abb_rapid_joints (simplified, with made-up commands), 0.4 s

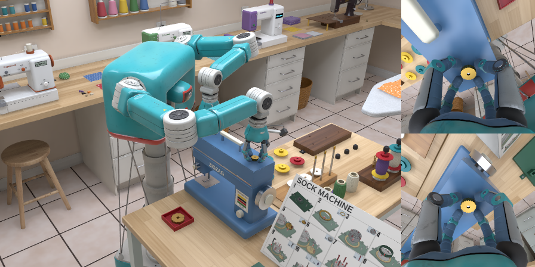R joints 80 55 -66 96 -88 94 6, 486 -226 296, 1 0 -100, -63 -77 0, 33, tips 0 -23 123, 23 0 123, 0 23 123, -23 0 123. L joints 106 11 -78 100 -79 81 -1, 278 -88 295, 1 0 -100, -33 -95 0, 33, tips 0 23 123, 23 0 123, 0 -23 123, -23 0 123. Torso joints 503. Base. Camera 702 -1425 1058, -29 83 -49, 95 33 0
T_ROB_R: MoveAbsJ [79.5,55.0,-65.7,95.8,-87.8,93.5,6.3], v10, fine, tool0;
T_ROB_R: g_MoveTo 32.8;
T_ROB_R: Set_thumb [0.0,-22.8,122.8];
T_ROB_R: Set_index [23.2,0.0,123.0];
T_ROB_R: Set_middle [0.0,23.3,122.8];
T_ROB_R: Set_ring [-23.5,0.0,123.4];
T_ROB_L: MoveAbsJ [105.7,11.4,-78.4,99.5,-79.2,80.9,-0.8], v10, fine, tool0;
T_ROB_L: g_MoveTo 32.6;
T_ROB_L: Set_thumb [0.0,23.0,123.2];
T_ROB_L: Set_index [23.1,0.0,123.5];
T_ROB_L: Set_middle [0.0,-22.9,122.9];
T_ROB_L: Set_ring [-22.9,0.0,123.1];
Set_torso [503.5];
Set_base [0.0,0.0,0.0];

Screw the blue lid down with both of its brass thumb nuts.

T_ROB_R: MoveAbsJ [79.0,54.8,-65.0,95.9,-88.4,94.0,-44.9], v10, fine, tool0;
T_ROB_R: g_MoveTo 32.9;
T_ROB_R: Set_thumb [0.0,-22.9,122.8];
T_ROB_R: Set_index [23.4,0.0,123.0];
T_ROB_R: Set_middle [0.0,22.6,122.7];
T_ROB_R: Set_ring [-23.0,0.0,122.6];
T_ROB_L: MoveAbsJ [108.7,12.1,-81.1,99.7,-76.6,77.6,49.3], v30, fine, tool0;
T_ROB_L: g_MoveTo 32.7;
T_ROB_L: Set_thumb [0.0,23.1,123.2];
T_ROB_L: Set_index [22.4,0.0,123.5];
T_ROB_L: Set_middle [0.0,-22.4,122.9];
T_ROB_L: Set_ring [-22.4,0.0,123.1];
Set_base [0.1,0.0,0.0];
